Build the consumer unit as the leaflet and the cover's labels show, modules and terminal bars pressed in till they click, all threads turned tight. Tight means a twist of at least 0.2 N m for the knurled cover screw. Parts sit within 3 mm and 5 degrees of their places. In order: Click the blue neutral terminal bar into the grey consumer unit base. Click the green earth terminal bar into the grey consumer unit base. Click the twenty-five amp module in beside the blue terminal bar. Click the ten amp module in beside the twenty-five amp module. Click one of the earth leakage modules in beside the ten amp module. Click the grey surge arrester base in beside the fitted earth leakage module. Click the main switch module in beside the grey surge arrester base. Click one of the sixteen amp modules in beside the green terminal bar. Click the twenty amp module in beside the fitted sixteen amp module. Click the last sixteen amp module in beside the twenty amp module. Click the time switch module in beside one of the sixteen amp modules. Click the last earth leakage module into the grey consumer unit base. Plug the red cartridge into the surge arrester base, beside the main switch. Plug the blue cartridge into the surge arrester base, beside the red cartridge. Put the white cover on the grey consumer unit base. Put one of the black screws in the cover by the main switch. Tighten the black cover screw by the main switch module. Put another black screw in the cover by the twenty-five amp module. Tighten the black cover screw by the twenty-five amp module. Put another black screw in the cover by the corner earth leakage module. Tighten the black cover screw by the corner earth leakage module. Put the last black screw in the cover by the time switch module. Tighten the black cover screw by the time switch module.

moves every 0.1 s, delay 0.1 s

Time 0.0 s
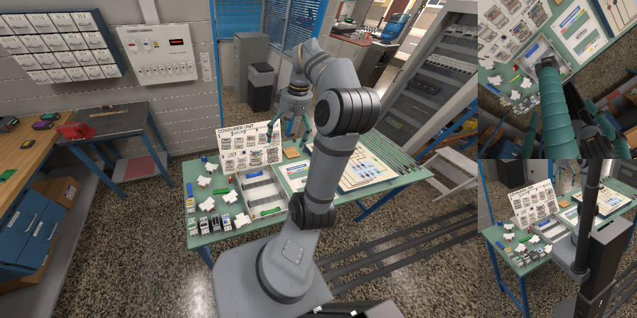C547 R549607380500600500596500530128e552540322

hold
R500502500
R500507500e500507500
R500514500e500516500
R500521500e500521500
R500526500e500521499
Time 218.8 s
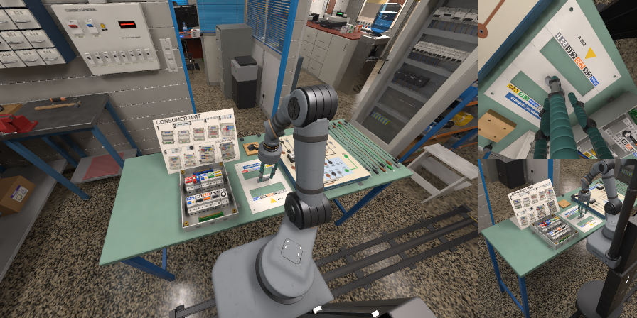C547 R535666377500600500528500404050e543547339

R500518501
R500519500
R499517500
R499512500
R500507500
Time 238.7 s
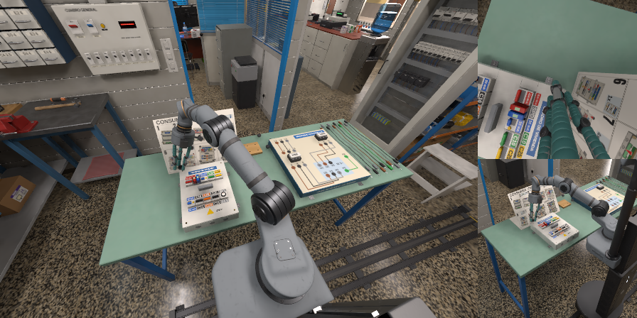C547 R426657385472591470406480527030e483583362

hold
hold
hold
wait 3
R501500501
hold
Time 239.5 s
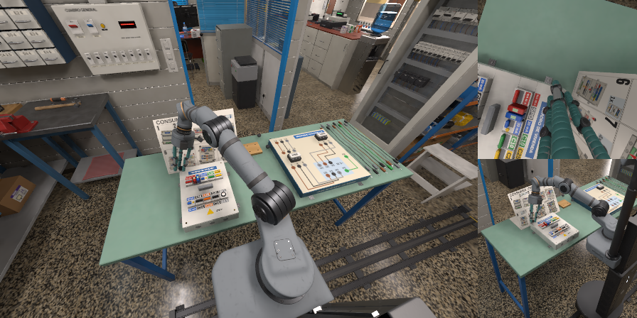C547 R426658385473592471406480527030e483583362

hold
hold
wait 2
R499502499
R499503499
R500504499
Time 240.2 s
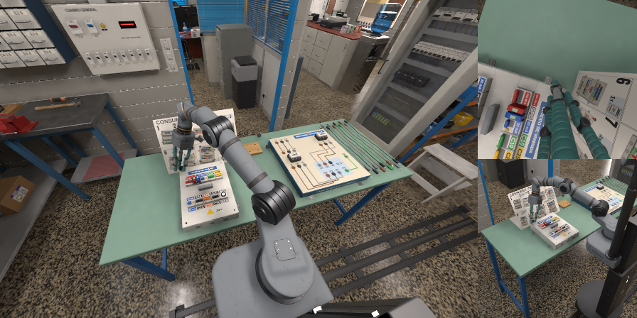C547 R426659385473592471406480527030e483583362

R500505500
R500505500
R500505501
R500505500
R500500500
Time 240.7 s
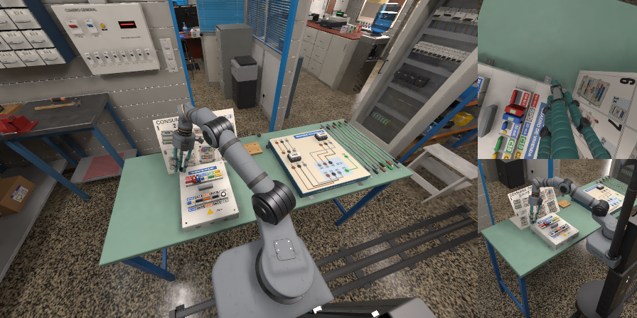C547 R426661385473592471406480527030e483584362

hold
hold
hold
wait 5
R500500500500500500516
hold
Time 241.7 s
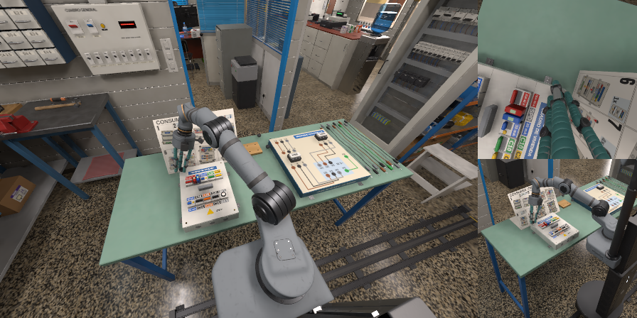C547 R426661385473592471406481527030e483584362

hold
hold
hold
hold
R500500500501500499500
R500501500504500497500
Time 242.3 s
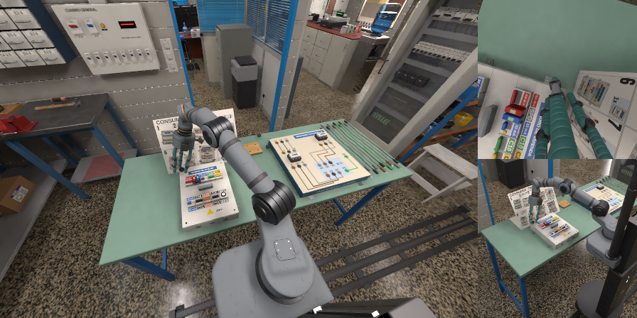C547 R426661385473592471406481527046e483584362

R500501500508500493500
R501501501511500489500
R501502501514500487500
R501503501515500486500
R502502501513500487500
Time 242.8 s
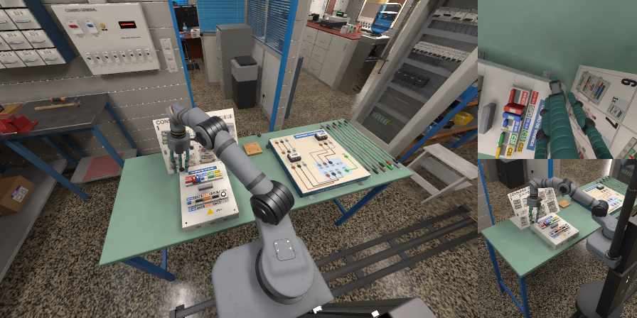C547 R426661386489599489403492525046e476579353

R501502502509500491500
R501502501506500495500
hold
R501500500500500499500
hold
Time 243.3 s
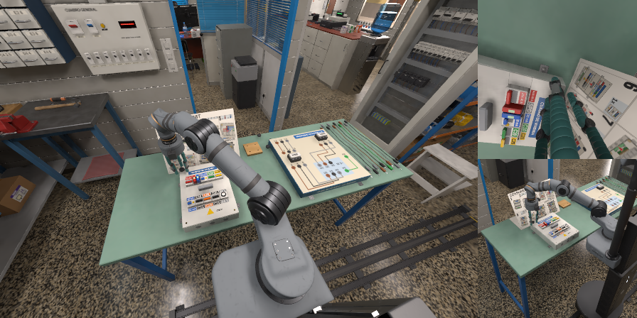C547 R427662386501600501403500524046e472578350

R499501500500500500465
hold
hold
hold
R500500500
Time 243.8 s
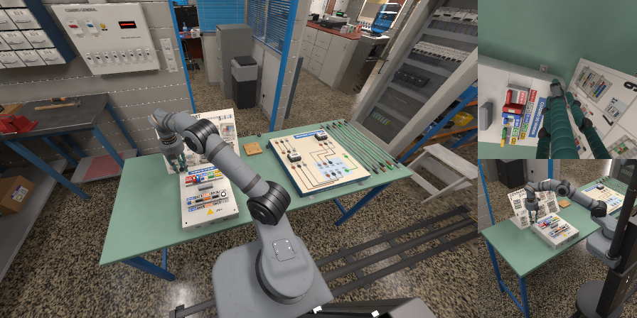C547 R427662386501600501403501524029e471578350

hold
hold
hold
hold
hold
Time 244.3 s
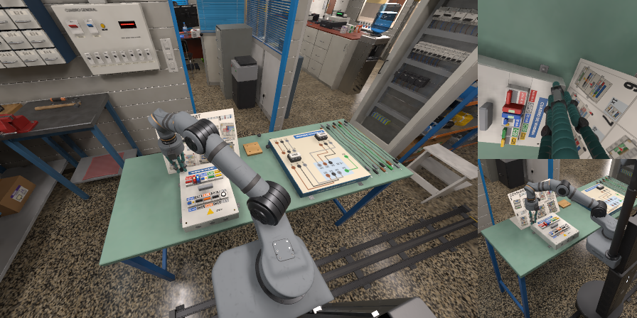C547 R427662386501600501403501524024e472578350

hold
hold
R500500500500511500500
R500501500500531500500
R500501500500545500500
R500502500500550500500
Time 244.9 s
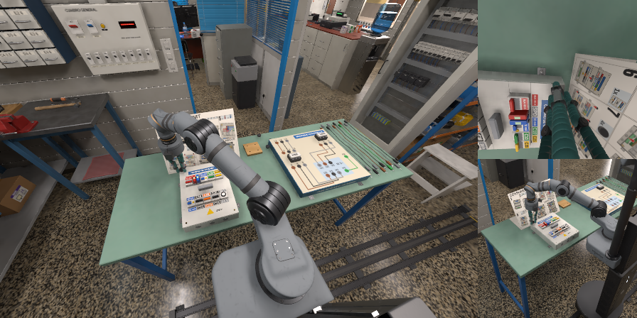C547 R427662386501600501419501559024e471578350

R500502500500550501500
R500502500500550501500
R500502500500550501500
R500501500500551501500
R500501500500551501500
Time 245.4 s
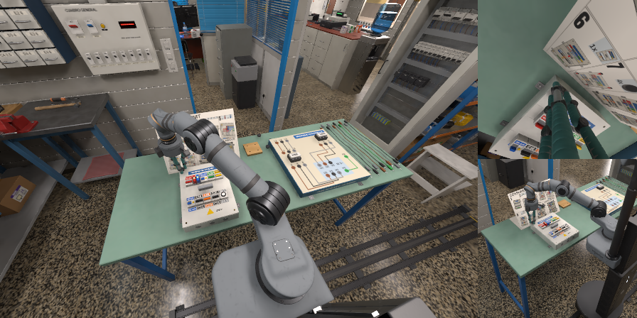C547 R427662386501600500499500600024e471578350

R500501500500550501500
R500501500500551501500
R500501500501551501500
R500501500501551501500
R500501500501550501500
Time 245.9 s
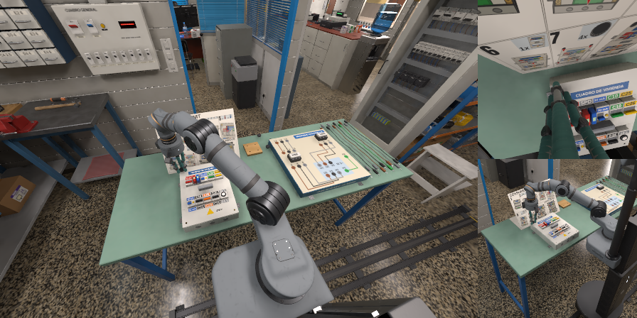C547 R427662386501600500580499560024e471578350

R500502500501550501500
R500502500501550501500
R500501500501550501500
R500501500501551501500
R500501500501550501500
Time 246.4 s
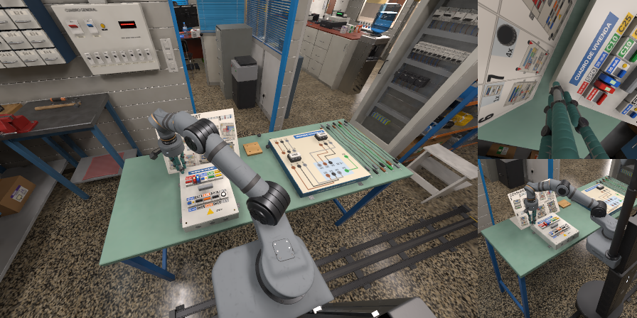C547 R427662386500600500596500471024e472578350

R500501500501550501500
R500501501501551501500
R500501501501550501500
R500501501501550500500
R500502500501550500500
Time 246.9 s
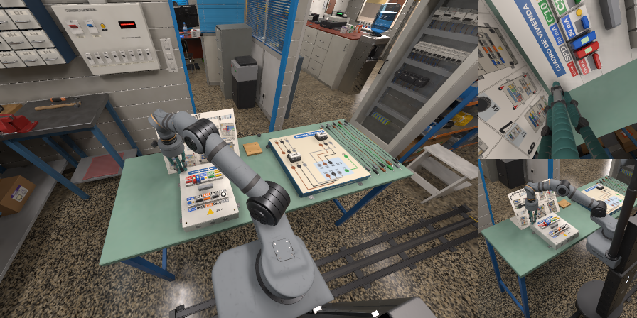C547 R427662386501600501535500406024e471578350

R500501500501551501500
R500501500501551501500
R500501500501550500500
R500501500500550500500
R500502500500548501511
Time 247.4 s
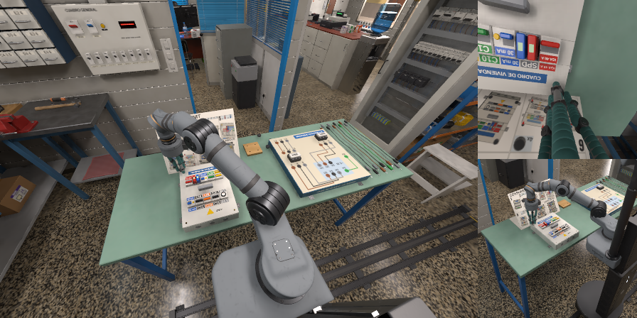C547 R427662386501600501445501416024e471578350

R501501500501532500500
R500501500500513500500
hold
R500500500500497500500
R500498500500481500500
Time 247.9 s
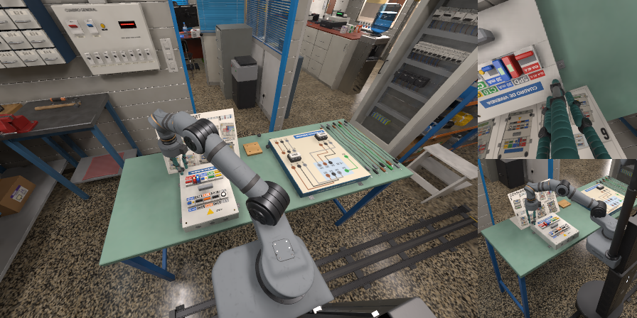C547 R427663386501600501425501434035e471578349

R500498500500461500500
R500499500500451500500
R500500500500448500500
R500499500500448500500
R499499500500448499500
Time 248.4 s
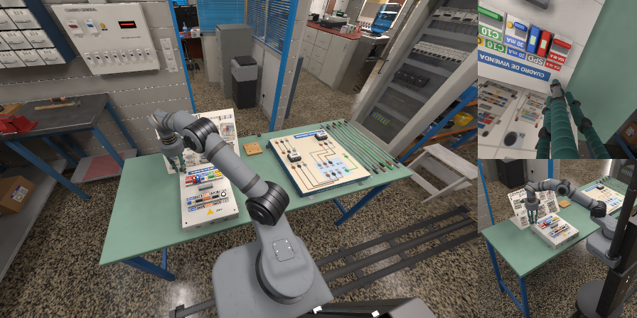C547 R427662386500600501490501401035e471577349

R500500500500449499500
R500501500500449500500
R500500501500449500500
R500500501500449500500
R500500500500449500500
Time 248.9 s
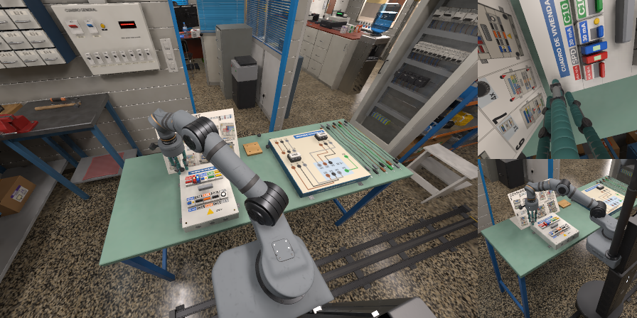C547 R427662386500600501581500441035e471576349

R500500500500448499500
R500500500500449499500
R500500500500449499500
R500500500500449500500
R500500500500448500500
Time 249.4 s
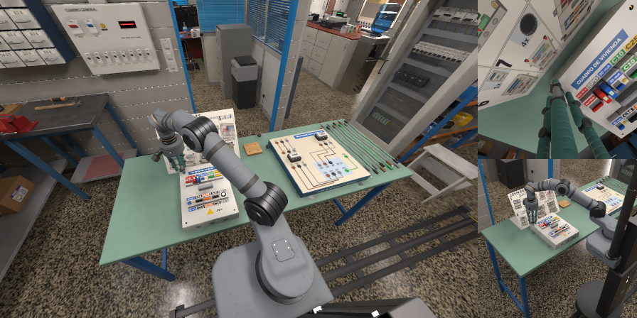C547 R427662386500600501595500531035e471576349

R501500500499448499500
R500500500499448499500
R500500500500449500500
R500500499500449500500
R500500499500449499500
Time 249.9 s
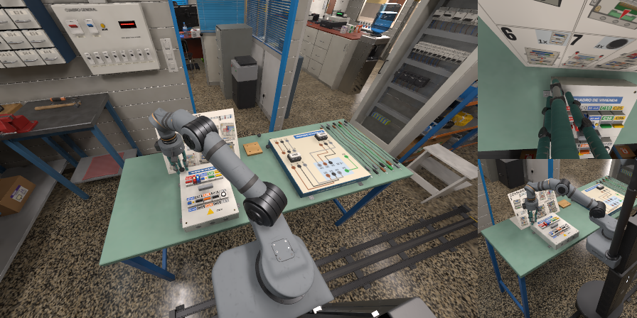C547 R427662386500600500529500596035e471575349

R500500500500449499500
R500500500500449499500
R500500500500448500500
R500500500500449500500
R500500500500449499500
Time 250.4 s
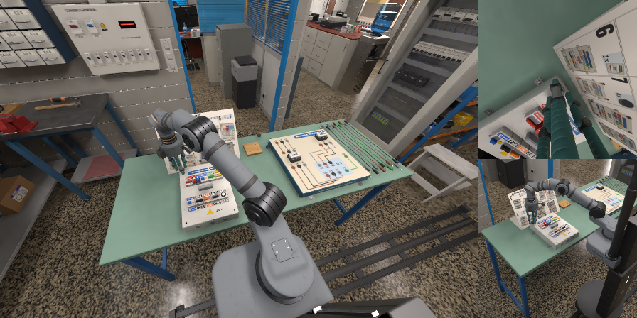C547 R427662386500600500439500579035e471575349

R500500500500449499500
R500500500500448499500
R501500501500449500500
R500500500500449500500
R500500500500454499476
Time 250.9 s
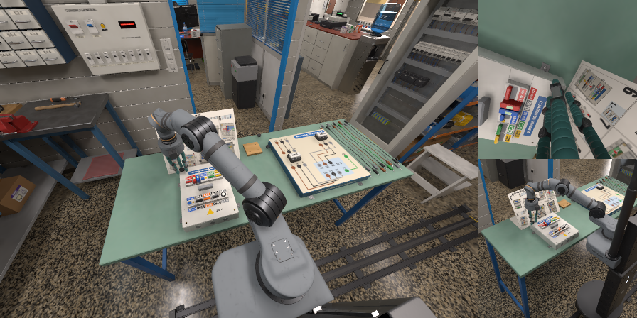C547 R427662386501600501400501506035e470575349

R499500500500471499500
hold
hold
hold
hold
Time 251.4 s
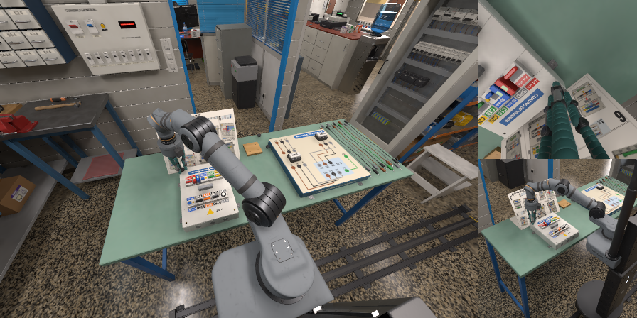C547 R427662386501600501404501472025e470575349

R501501500
R501502500
hold
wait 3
R500502500500522500500
R500502500500544501500
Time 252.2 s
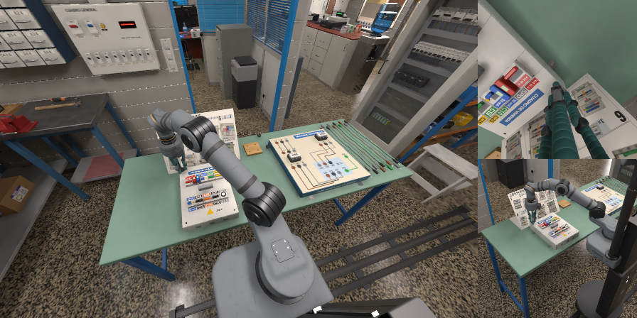C547 R427662386501600501403501475024e470575349

R500502500500553501500
R501502500500554501500
R500502500500555500500
R500502500500555500500
R500502500500555501500
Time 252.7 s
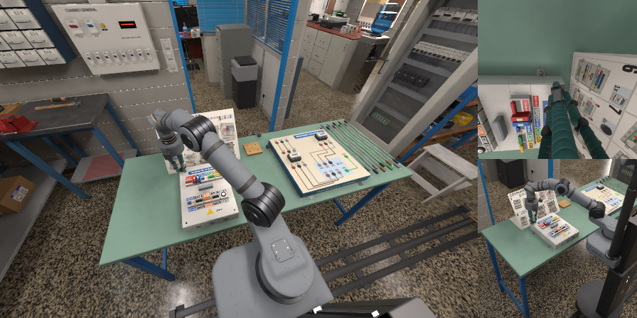C547 R427662386501600500425501566024e469575349

R500502500500554501500
R500502500500554501500
R500502500500555501500
R500502500500554501500e503501501
R500502500500554501500
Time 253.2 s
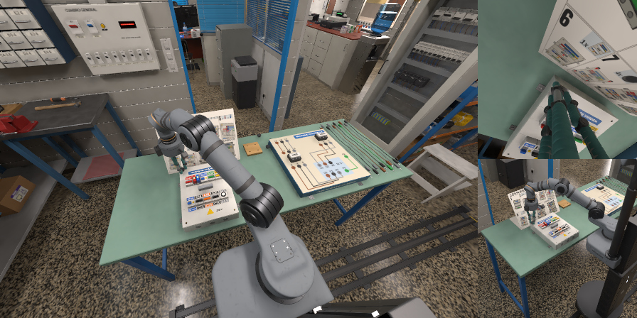C547 R427662386501600500514500599024e469575349

R500502500501554501500
R500502500501554501500
R500502500500555501500
R500502500500555501500
R500502500500554501500
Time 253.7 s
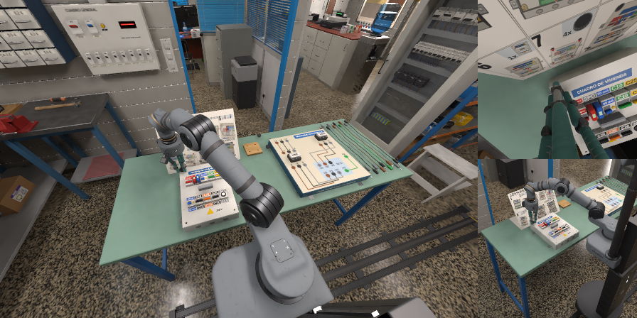C547 R427662386500600500586500551024e470574349

R500502500500555501500
R500502500501555501500
R500502500501554501500
R500502500500554501500
R500502500500555501500e501501501
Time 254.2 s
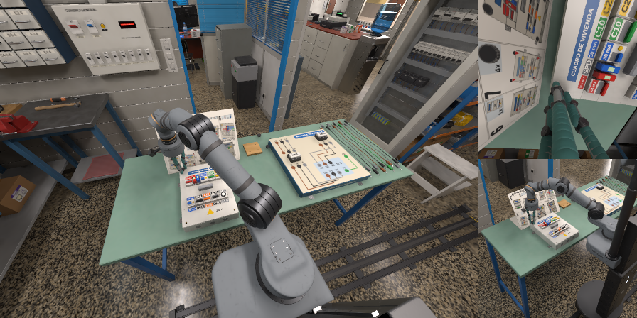C547 R427662386500600501585500447024e469573348

R500502500500555501500
R500502500501554501500
R500502500501555500500
R500502500500555500500
R500502501500554501500
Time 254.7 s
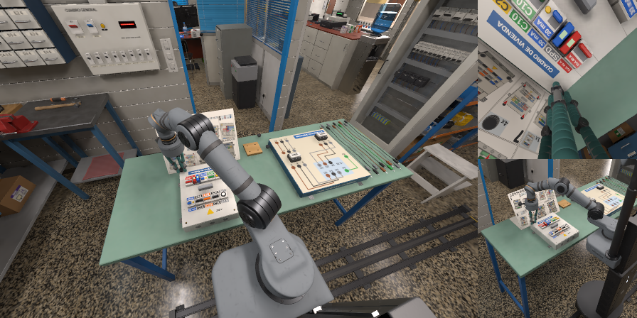C547 R427662386501600501501501400024e468572348

R500502501501554501500
R500502501501555500500
R500502501500551500511
R500502501500533500500
R500501501501513500500
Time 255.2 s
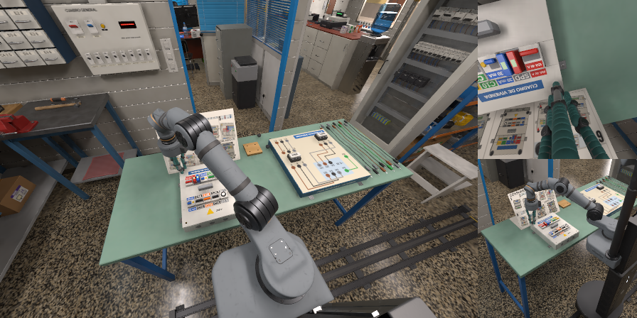C547 R427662387501600500420501439027e467572348

R500500500
R500499499500496500500
R500500500500477500500
R500501500500456500500
R500500500500445500500
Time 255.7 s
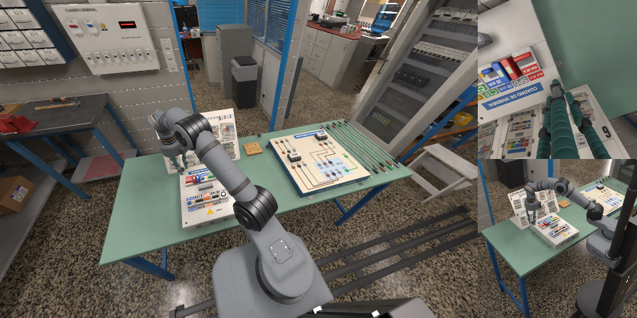C547 R427663386501600501426501433035e467572347

R500499500500443500500
R500500500500443499500
R499500500500443499500
R499500500500443499500
R500500500499443500500
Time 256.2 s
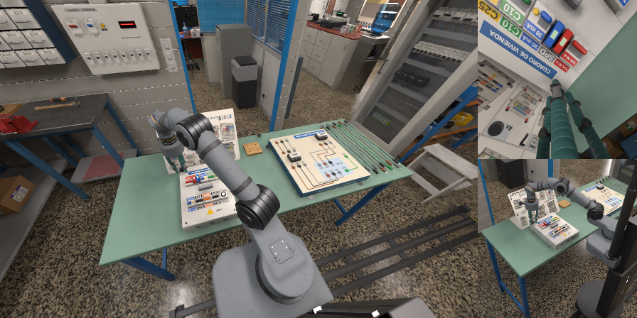C547 R427663386501600502530501405035e468572347

R501501500499444500500
R501501500500444500500
R500500500500444499500
R500499500500444499500e502505502
R500500500500443500500
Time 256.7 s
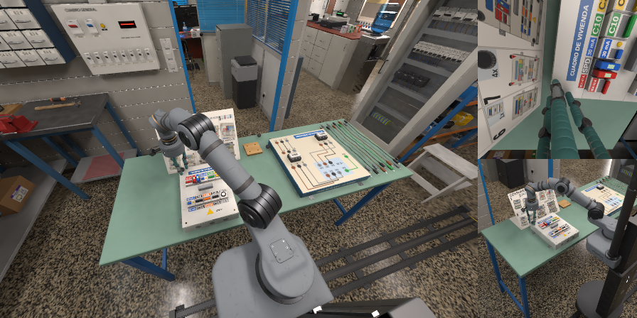C547 R427663386500600501598500478035e469573348

R500500500500444500500
R500500500500444499500
R499500500500443499500
R500500500499443499500
R501500500499444499500
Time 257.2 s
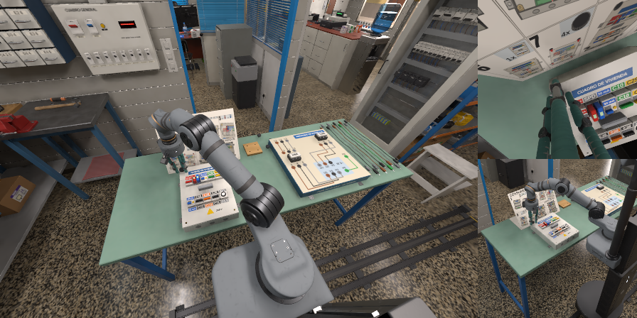C547 R427662386500600501568499574035e470574349

R500500500500444500500
R500500499500444500500
R500500500500443499500
R500501500500444499500
R500501500500443499500
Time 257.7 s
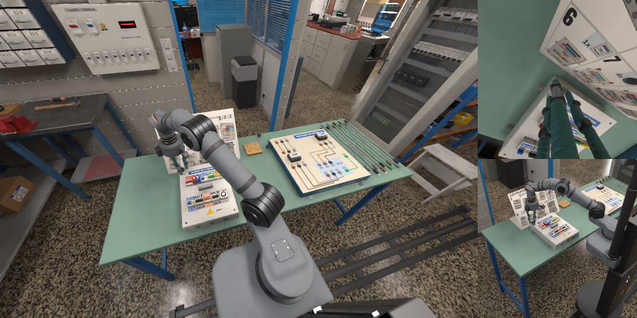C547 R427662386501600500470500596035e470574349

R500500500500443499500
R500499500500444499500
R500500500499443500500
R500500500499443500500
R500500500500448499500
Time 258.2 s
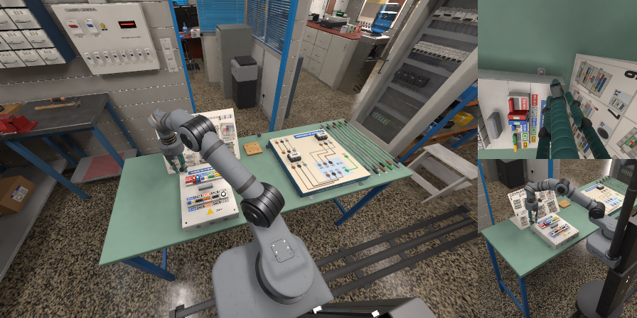C547 R427663386501600500402501522035e470575349

R500500500501466499500
R499500500500487500500
hold
R501500500500501500476
hold
